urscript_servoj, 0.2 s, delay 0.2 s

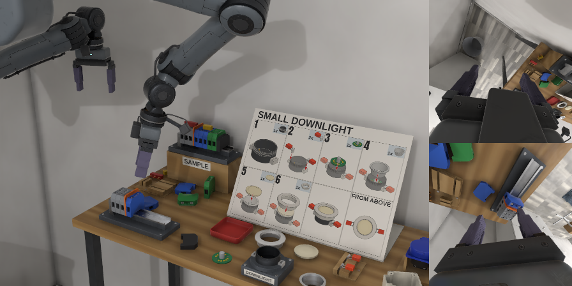R joints 24 78 -76 126 -48 -22 13, 182 -291 140, -10 24 -97, -95 -31 2, 70. L joints 24 -11 -40 88 19 -114 24, 460 -55 268, 0 0 -100, 0 -100 0, 94. Torso joints 612. Base. Camera -1054 -744 707, 91 19 -36, 20 -98 0
servoj([0.4120, 1.3634, -1.3184, 2.2045, -0.8311, -0.3899, 0.2329]) # right
rq_move(65) # right
servoj([0.4213, -0.1913, -0.7065, 1.5288, 0.3317, -1.9909, 0.4129]) # left
rq_move(0) # left
set_torso([0.612])
set_base([0.000, 0.000, 0.0000])

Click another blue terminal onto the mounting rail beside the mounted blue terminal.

servoj([0.5497, 1.0524, -1.3854, 1.7762, -1.0318, -0.2539, -0.3609]) # right
servoj([0.4198, -0.1917, -0.7065, 1.5288, 0.3320, -1.9902, 0.4127]) # left
set_base([0.000, 0.000, -0.0004])
